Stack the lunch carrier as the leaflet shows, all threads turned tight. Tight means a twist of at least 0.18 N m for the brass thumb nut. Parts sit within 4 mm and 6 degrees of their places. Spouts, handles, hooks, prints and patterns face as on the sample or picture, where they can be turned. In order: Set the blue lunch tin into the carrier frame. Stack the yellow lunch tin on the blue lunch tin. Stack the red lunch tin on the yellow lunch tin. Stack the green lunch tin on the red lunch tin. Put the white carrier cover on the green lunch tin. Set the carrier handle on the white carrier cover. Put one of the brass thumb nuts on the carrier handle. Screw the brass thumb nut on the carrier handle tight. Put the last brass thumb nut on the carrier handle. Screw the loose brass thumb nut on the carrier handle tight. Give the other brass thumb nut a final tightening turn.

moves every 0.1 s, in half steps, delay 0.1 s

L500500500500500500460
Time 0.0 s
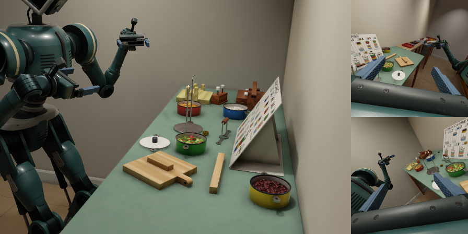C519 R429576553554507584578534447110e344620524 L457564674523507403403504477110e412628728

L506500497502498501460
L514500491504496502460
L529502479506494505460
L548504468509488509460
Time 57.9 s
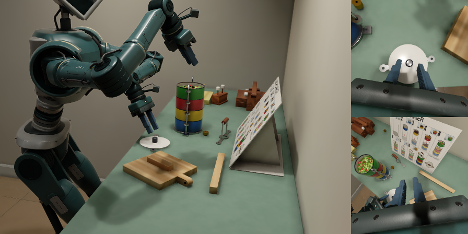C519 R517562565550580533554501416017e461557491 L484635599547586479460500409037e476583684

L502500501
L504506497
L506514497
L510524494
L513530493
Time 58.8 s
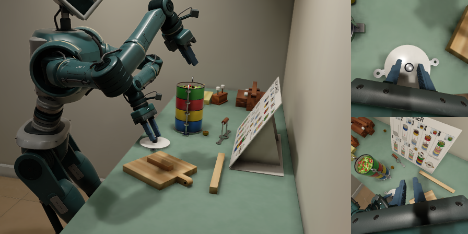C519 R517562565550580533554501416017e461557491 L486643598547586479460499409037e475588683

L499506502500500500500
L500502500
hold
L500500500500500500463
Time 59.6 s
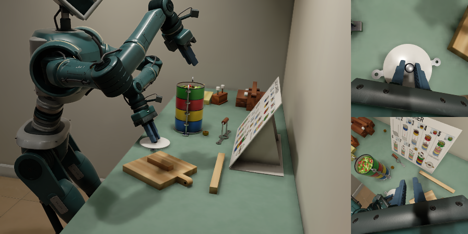C519 R517562565550580533554501416017e461557491 L486644598546586478459499409021e475589683

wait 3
L500494500
L499484502
L499462506
L498442512
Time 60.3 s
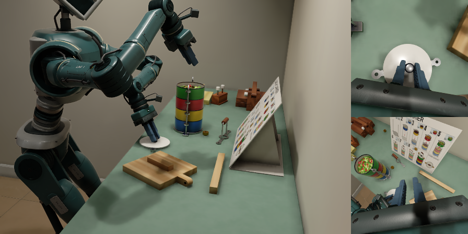C519 R517562565550580533554501416017e461557491 L486643598546586478459499409020e475587684

L495422522500502500500e503452524
L492410532500504500500e500442536
L494404542500504500500e493438548
L496406547500504500500e486442553
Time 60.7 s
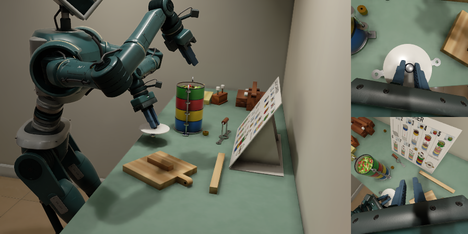C519 R517562565550580533554501416017e461557491 L485626603546586477457499410020e475576691

L498406551500504500500e479446559
Re498496499 L502408553500504500500e471446560
L509408556500504500500e465450563
L514412559500504500500e459456562
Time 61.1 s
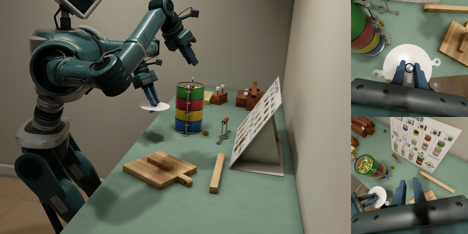C519 R517562565550580533554501416017e460557491 L485609612545586476455499411020e471567700

L523416559500504500500e455460560
L534424560500504500500
L548432561500504500500
L560444558501504498500
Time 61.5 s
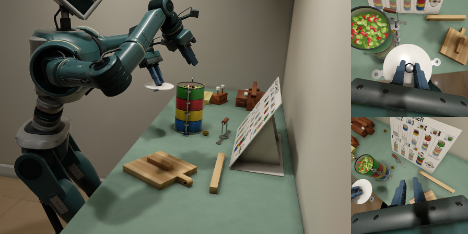C519 R517562565550580533554501416017e460557491 L489592625544586475452498412020e462560712

L576462553501504498500
L587476545
L591494538498502499500
L588504530498504499500
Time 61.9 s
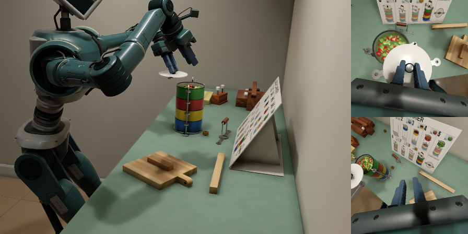C519 R517562565550580533554501416017e460557491 L504583636543586474450499414020e457559718

L572516522
L550520512
L527518505
L511512501
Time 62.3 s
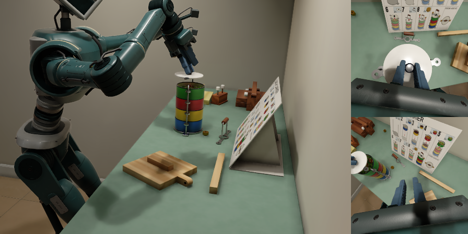C519 R517562565550580533554501416017e460557491 L519586641543586472448498415020e458563717

hold
L498502499
L498500499
hold
hold
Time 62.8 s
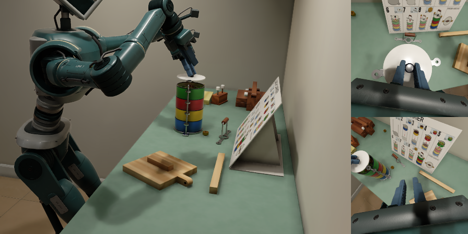C519 R517562565550580533554501416017e460557491 L520588641543586472448498414020e458563717

hold
L500500500
L500502500
L500504500503500499500
L498508499
L498510499
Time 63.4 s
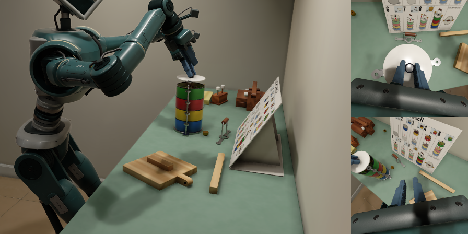C519 R517562565550580533554501416017e460557491 L520588641543586473448499414020e458564717

L499510502
L501510503
L500510500
L500510500
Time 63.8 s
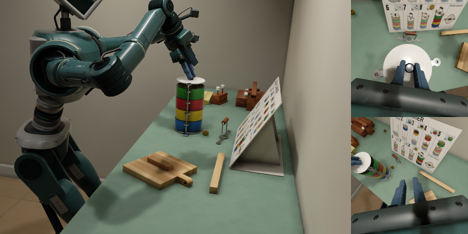C519 R517562565550580533554501416017e460557491 L520591641543586473448500414020e458565717

L500510500
L500510500
L500510500
L500510500
